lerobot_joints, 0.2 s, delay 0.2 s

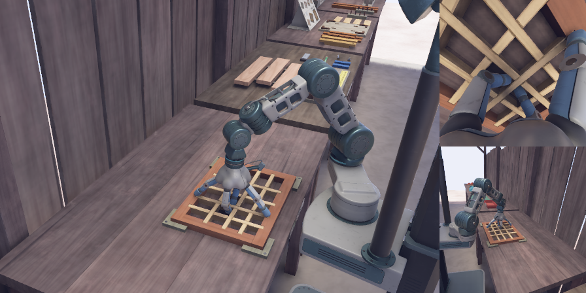R joints 60 -109 28 102 -2 48 -49, 403 162 21, 0 3 -100, -16 99 3, 13, tips 0 -17 157, 122 0 140, 0 16 158, -121 0 140. Torso joints 537. Base. Camera -117 1122 876, 44 -74 -50, -85 -53 4
{"j1.pos": 60.2, "j2.pos": -108.7, "j3.pos": 28.3, "j4.pos": 102.4, "j5.pos": -1.7, "j6.pos": 48.2, "j7.pos": -49.4, "grip.pos": 8, "thumb_x.pos": 0.0, "thumb_y.pos": -16.6, "thumb_z.pos": 156.6, "index_x.pos": 121.7, "index_y.pos": 0.0, "index_z.pos": 140.0, "middle_x.pos": 0.0, "middle_y.pos": 15.7, "middle_z.pos": 157.6, "ring_x.pos": -120.8, "ring_y.pos": 0.0, "ring_z.pos": 140.1, "t1.pos": 536.7, "forward.pos": 0.0, "left.pos": 0.0, "turn_left.pos": 0.0}

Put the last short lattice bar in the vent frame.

{"j1.pos": 59.0, "j2.pos": -108.0, "j3.pos": 23.2, "j4.pos": 100.2, "j5.pos": -1.4, "j6.pos": 50.4, "j7.pos": -49.2, "grip.pos": 25, "thumb_x.pos": 0.0, "thumb_y.pos": -29.8, "thumb_z.pos": 157.5, "index_x.pos": 123.8, "index_y.pos": 0.0, "index_z.pos": 138.0, "middle_x.pos": 0.0, "middle_y.pos": 30.3, "middle_z.pos": 157.3, "ring_x.pos": -123.5, "ring_y.pos": 0.0, "ring_z.pos": 138.6, "t1.pos": 537.0, "forward.pos": 0.0, "left.pos": 0.0, "turn_left.pos": 0.0}
